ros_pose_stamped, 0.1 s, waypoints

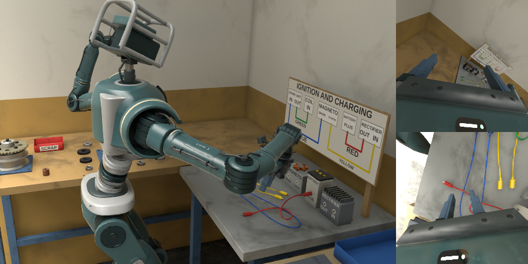R 435 -262 111, -17 25 -95, 80 59 1, 34. L 173 416 463, 96 -5 -29, 8 -91 41, 110. Base. Camera -214 -1315 732, 33 88 -34, 94 -34 3
right_pose: {position: {x: 0.4350, y: -0.2618, z: 0.1105}, orientation: {x: -0.444, y: -0.883, z: -0.073, w: 0.135}}
right_gripper: {position: 0.0336}
left_pose: {position: {x: 0.1725, y: 0.4155, z: 0.4629}, orientation: {x: 0.788, y: 0.156, z: 0.577, w: 0.148}}
left_gripper: {position: 0.1100}
base: {forward: 0.0000, left: 0.0000, turn_left: 0.000}

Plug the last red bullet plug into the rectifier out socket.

right_pose: {position: {x: 0.4141, y: -0.2637, z: 0.1029}, orientation: {x: -0.275, y: -0.948, z: -0.045, w: 0.155}}
left_pose: {position: {x: 0.1724, y: 0.4156, z: 0.4629}, orientation: {x: 0.788, y: 0.156, z: 0.577, w: 0.148}}
base: {forward: -0.0007, left: -0.0004, turn_left: 0.000}
